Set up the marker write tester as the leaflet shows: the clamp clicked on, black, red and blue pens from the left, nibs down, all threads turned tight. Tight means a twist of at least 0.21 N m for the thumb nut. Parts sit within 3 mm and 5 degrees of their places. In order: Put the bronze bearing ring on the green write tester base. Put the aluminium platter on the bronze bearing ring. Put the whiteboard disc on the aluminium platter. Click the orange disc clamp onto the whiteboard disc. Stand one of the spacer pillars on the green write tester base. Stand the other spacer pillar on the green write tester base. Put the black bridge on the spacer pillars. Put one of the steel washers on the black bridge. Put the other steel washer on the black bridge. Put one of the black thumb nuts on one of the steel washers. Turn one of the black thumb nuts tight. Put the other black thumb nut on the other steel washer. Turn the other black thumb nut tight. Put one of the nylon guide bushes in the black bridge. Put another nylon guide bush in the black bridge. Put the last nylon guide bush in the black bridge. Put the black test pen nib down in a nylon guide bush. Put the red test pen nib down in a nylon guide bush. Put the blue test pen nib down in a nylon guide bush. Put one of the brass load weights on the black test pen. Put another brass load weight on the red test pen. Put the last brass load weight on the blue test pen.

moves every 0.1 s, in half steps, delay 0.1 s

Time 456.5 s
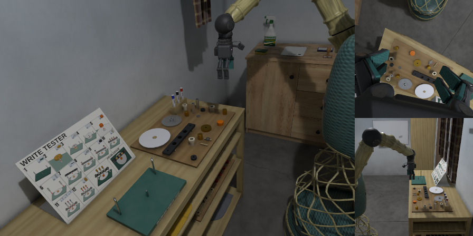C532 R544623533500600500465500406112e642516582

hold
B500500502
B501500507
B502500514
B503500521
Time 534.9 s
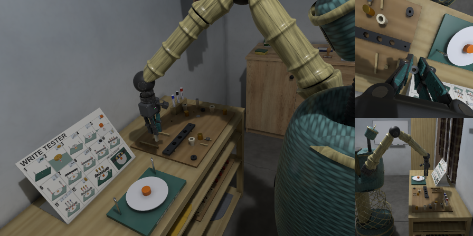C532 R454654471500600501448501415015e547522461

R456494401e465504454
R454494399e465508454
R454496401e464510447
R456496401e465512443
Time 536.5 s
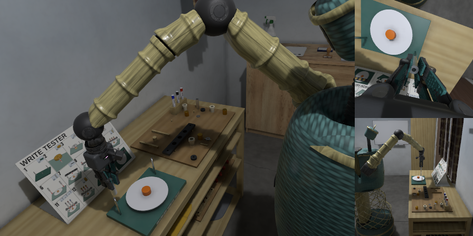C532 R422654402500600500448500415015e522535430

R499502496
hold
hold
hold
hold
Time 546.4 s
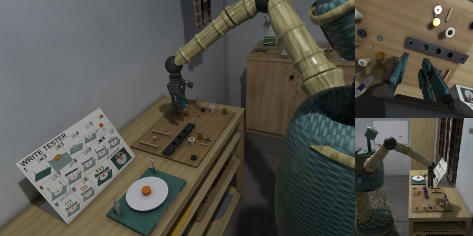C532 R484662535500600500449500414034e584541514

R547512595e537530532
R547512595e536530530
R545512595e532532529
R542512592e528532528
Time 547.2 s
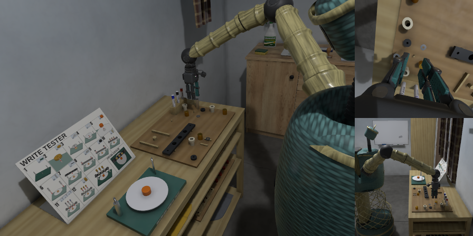C532 R504667577500600499448499414034e600556529

R517508538e506516510
R514508526
R508506517
R504504507
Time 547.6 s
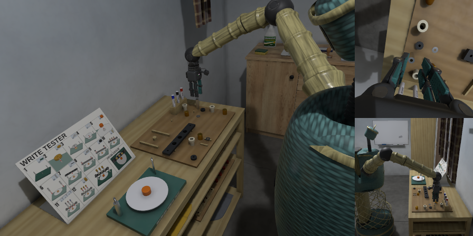C532 R507669585500600500449500414034e601559530

R499502502
hold
hold
hold
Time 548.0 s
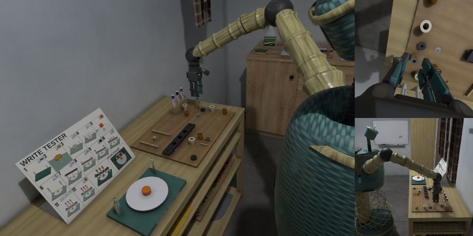C532 R508670586500600500448500414034e600560531

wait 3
R499498498
hold
hold
R501498498
hold
R501504498
R499514498
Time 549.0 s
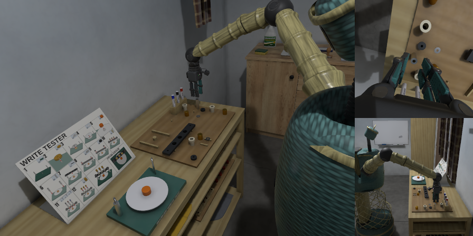C532 R508670586500600500448500414034e600559531

R499528498
R499538498
R501540498
R500534500
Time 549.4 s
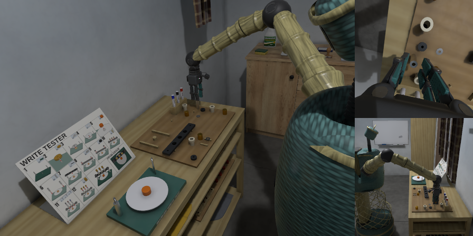C532 R507677585500600500448500414034e599561531

R501528498e497516510
R499520498
R500512500
hold
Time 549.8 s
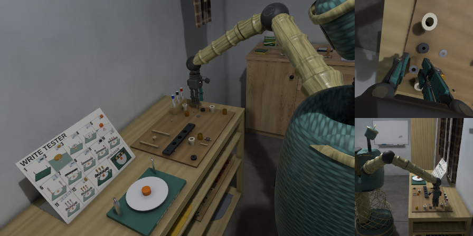C532 R508683586500600500448500414034e597565533

R499500498
hold
hold
hold
R501498498500500500466
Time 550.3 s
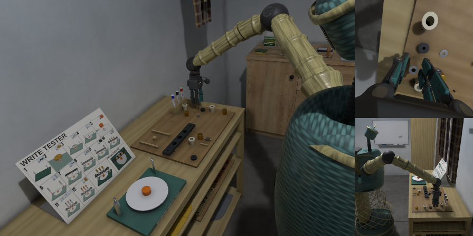C532 R507683585500600500448500414034e597565533

hold
hold
hold
hold
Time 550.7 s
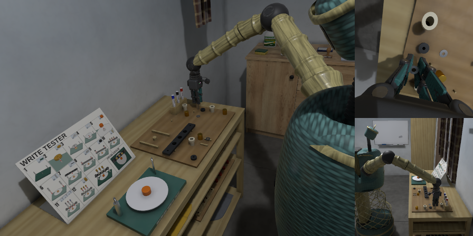C532 R507683585500600500448500414015e597565533

hold
R500494500
R500486500
R499472496
R495456486
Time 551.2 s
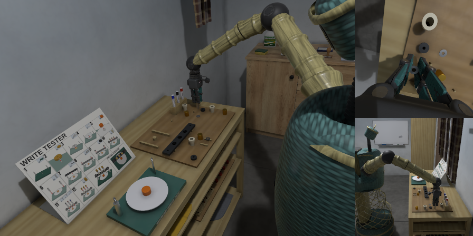C532 R508681586500600500448500414015e598564533

R486446467
R475446440e500462477
R466454419e493460473
R462464407e485458469
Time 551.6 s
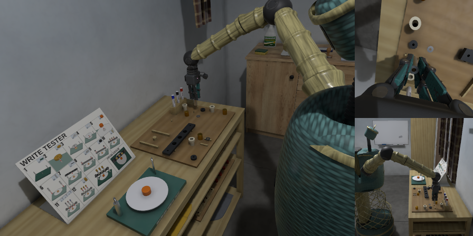C532 R504671576500600500448500414015e598557529

R457468402e480458468
R456472400e475460469
R457474398e471462468
R457478398e470464465
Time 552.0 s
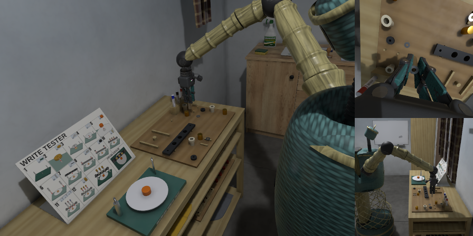C532 R495664555500600501448501414015e594548522

R457480398e468468465
R457480398e466468464
R457482398e462470463
R456482400e461472461
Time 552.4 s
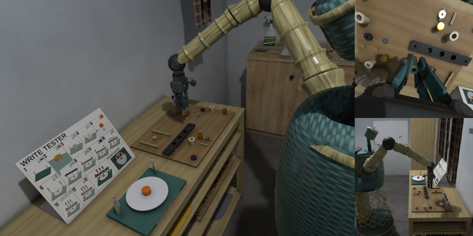C532 R486660533500600501448501414015e587540514

R457482398e459474458
R457484398e459474458
R457484398e457476458
R457486396e456478455
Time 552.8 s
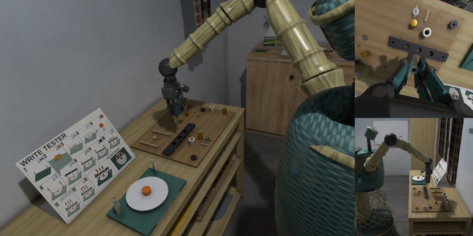C532 R477657511500600501448501414015e578534504

R459488398e456482453
R457486398e454484453
R457488398e454484453
R457490398e453486450
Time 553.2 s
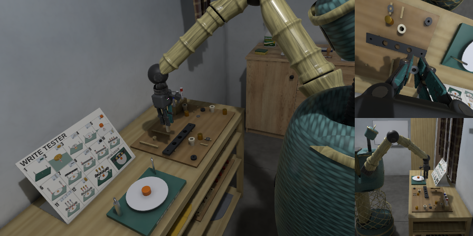C532 R467654489500600501448501414015e568529494

R457492398e454490449
R458494400e454492449
R462496407
R466498419
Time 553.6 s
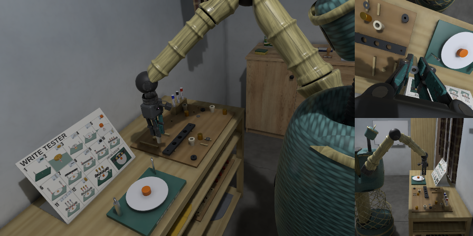C532 R457653465500600501448501414015e554526479

R472500433
R477502444
R482504458e479506484
R488504468
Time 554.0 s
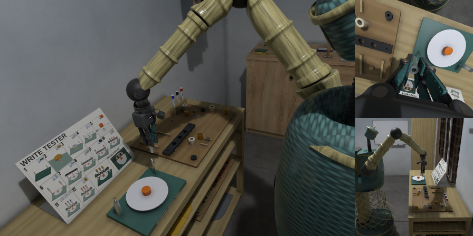C532 R452653453500600501448501414015e548526472

R493506480
R497504489
R497502495
hold
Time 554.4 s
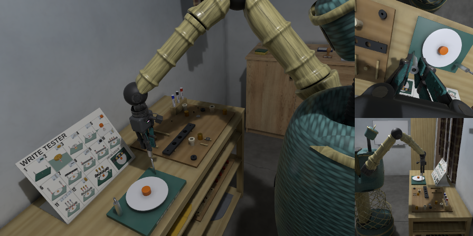C532 R451654450500600500448500414015e546527470

R500500500
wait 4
R502500501
hold
R500500500
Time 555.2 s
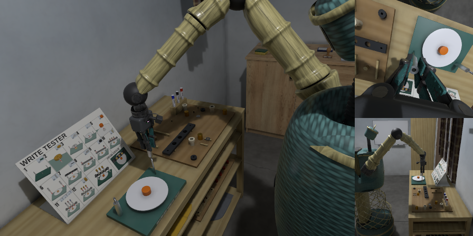C532 R451654450500600500448500414015e546527470

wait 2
R500500500
R501504498
R501508498
R501510498
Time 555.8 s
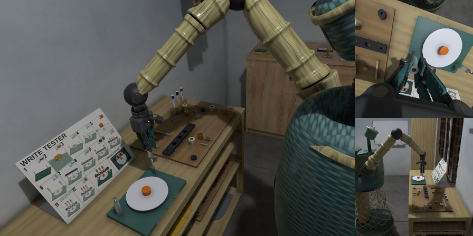C532 R451655450500600500448500414015e546527470

R501508498
R500508500
R500510500
R500510500
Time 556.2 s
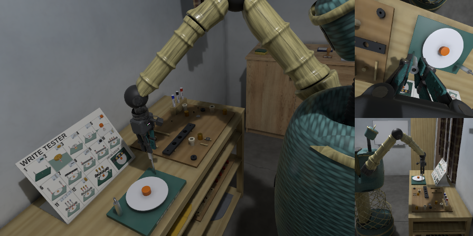C532 R451657450500600500448500414015e545528470

R502510501
R502508499
R501510498
R498510499
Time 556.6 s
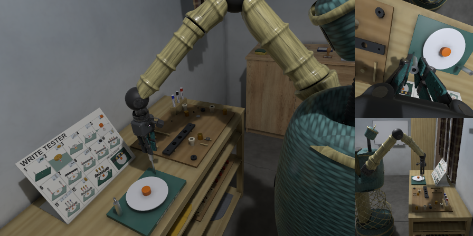C532 R451659450500600500448500414015e544528470

R498510499
R500508500
R502508501
hold
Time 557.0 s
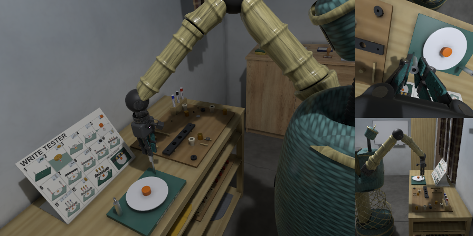C532 R451661450500600500448500414015e543529470

R500500500
hold
hold
hold
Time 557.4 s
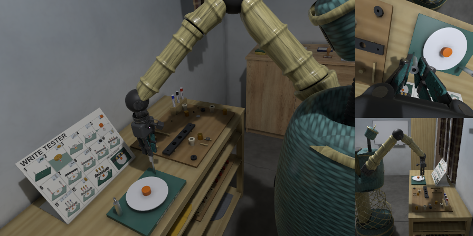C532 R451661450500600500448500414015e543529470

hold
hold
hold
R502500499
hold
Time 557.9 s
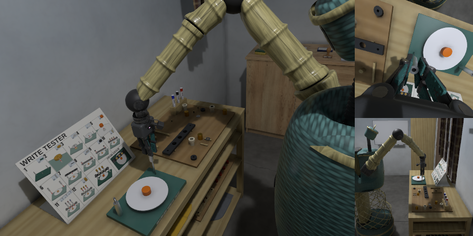C532 R451661450500600500448500414015e543529470

hold
R499500502
hold
R498500499
R499500498
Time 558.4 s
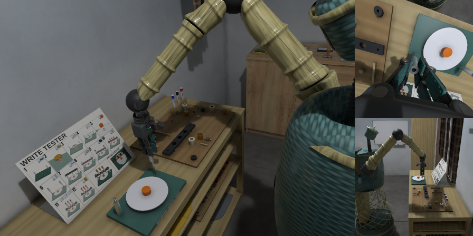C532 R451661450500600500448500414015e543529470

hold
hold
hold
R502502501
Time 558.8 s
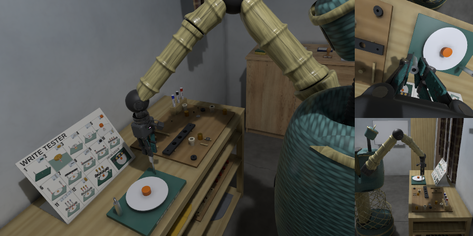C532 R451661450500600500448500414015e543529470

hold
R500502500
hold
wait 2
R501506498
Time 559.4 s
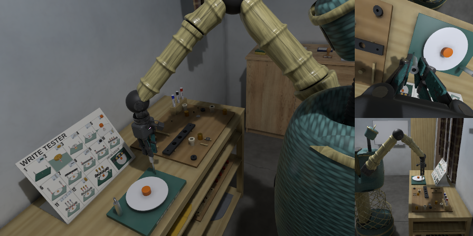C532 R451662450500600500448500414015e543529470

R501514498
R500528500
R500540500
R500548500
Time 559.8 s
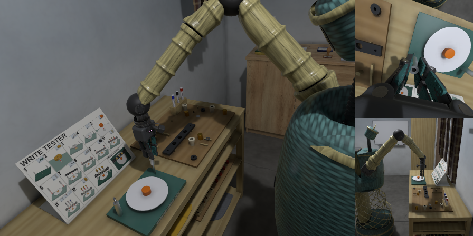C532 R451666450500600500448500414015e541530469

R500552500
R500546500
R500536500e483520508
R502528501e487516509
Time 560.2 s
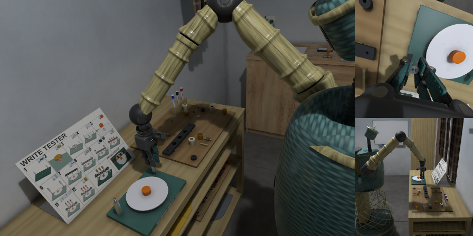C532 R451678450500600500448500414015e534536469

R502520501e489510501
R501512498e494504498
R501506498e496504499
R500502500e498502499
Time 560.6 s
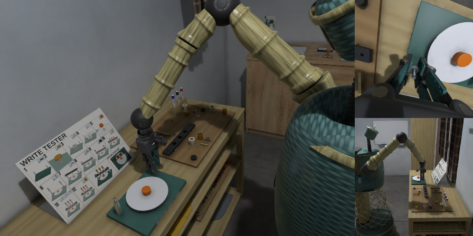C532 R451681450500600500448500414015e533537470

hold
hold
R500500500500500500540
R500500500500500500540
R500500500500500500540
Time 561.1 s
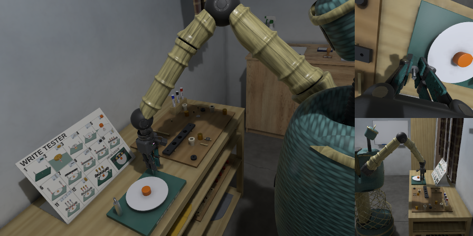C532 R451681450500600500448500414020e533538470

R501500498500500500527
hold
hold
R500494500
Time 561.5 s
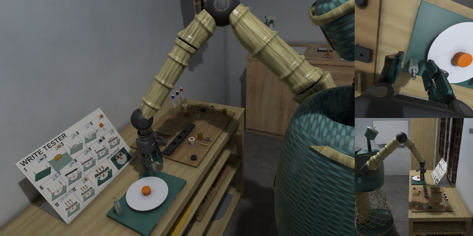C532 R451681450500600500448500414056e533538470

R500486500
R500470500
R500452500
R504440507500496500500
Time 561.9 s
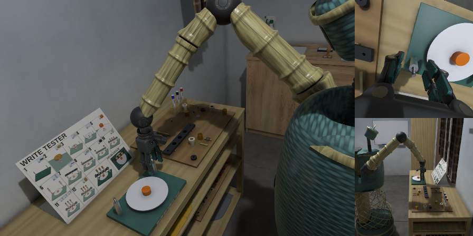C532 R451678450500600500448500414056e534536470

R509434519500488500500
R518448536500480500500
R524474550500470500500
R527494557500464500500e538514568
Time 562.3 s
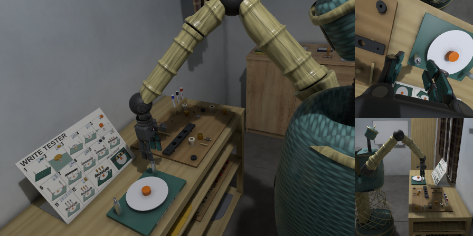C532 R453665454500600500456500410056e543531473

R525502556501462498500
R526506552501462498500
R523508547500462500500
R521508545500462500500
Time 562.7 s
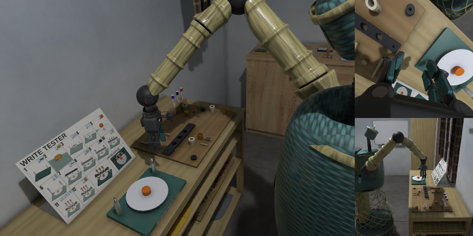C532 R460665467500600500486500401056e553535490

R523508547500462500500
R523510545500462500500e532526552
R522510543500462500500e530528549
R520512542502462499500e530526545
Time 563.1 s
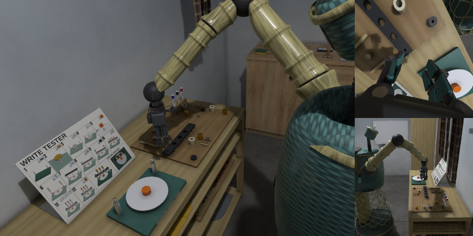C532 R464667477500600499515499401056e560540501

R521512545502462499500e530526543
R521512545500462500500
R521514545500462500500
R521514545500462500500
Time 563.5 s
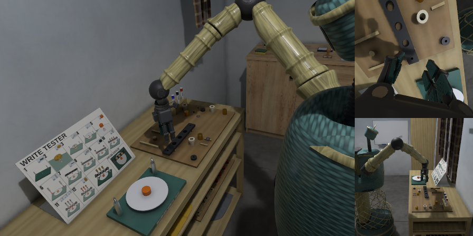C532 R468669485500600500540500408056e565545509

R521514545500462500500
R521516545502462501500
R523518547502464501500e532530537
R521520545500466500500e532532537
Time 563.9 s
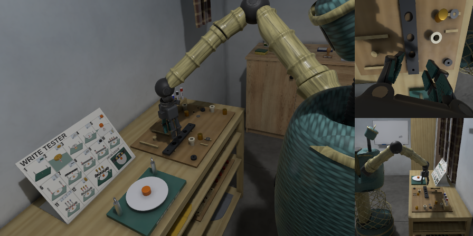C532 R473673495500600500565500424056e572551517

R520520542500470500500e527530530
R518520536502474501500e521524522
R514518526502480501500e516520519
R509518519501484498500
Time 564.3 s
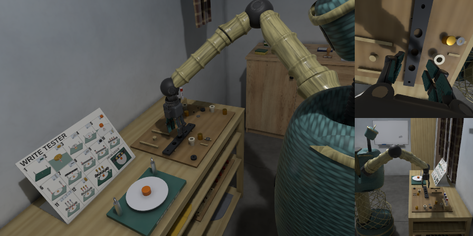C532 R477677504500600500581500441056e578557524

R507518514501488498500
R504516507500494500500
R503510503
hold
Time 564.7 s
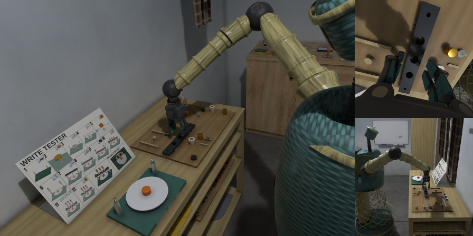C532 R479681508500600500586500449056e579560526

hold
R499500498
hold
hold
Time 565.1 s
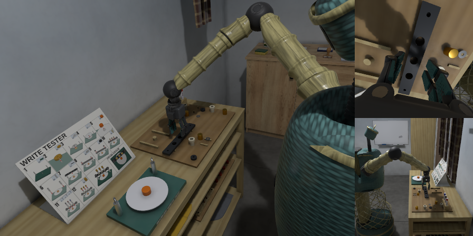C532 R479682508500600500586500448056e579560526

R500500500
R500502500
R500508500
R500516500
R502526501
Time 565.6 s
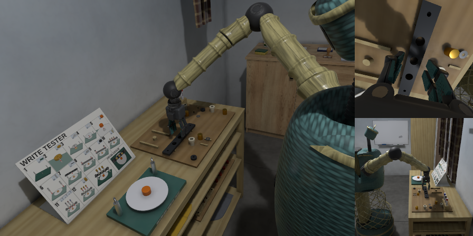C532 R479683508500600500586500448056e579561526

R502534501
R500532500
R498524499e493514504
R500514500e497508503
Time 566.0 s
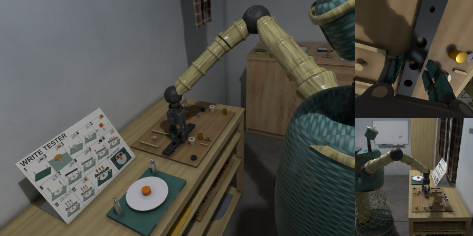C532 R479690508500600500586500448056e576564527

R500506500e499504502
Re499502502
R501500498
hold
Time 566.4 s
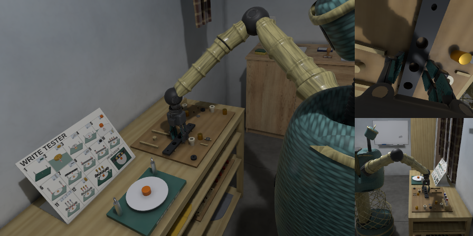C532 R479691508500600500586500448056e575565527

hold
R500500500500498500460
R500500500500498500460
R501498498500500500460
R501498498502500501490
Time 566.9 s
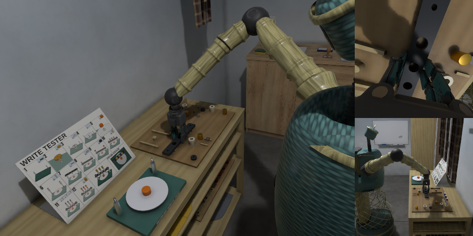C532 R479691508500600500586500449042e576565527

R498498499502500501490
R498490499500500500490
R501480498
R499460496
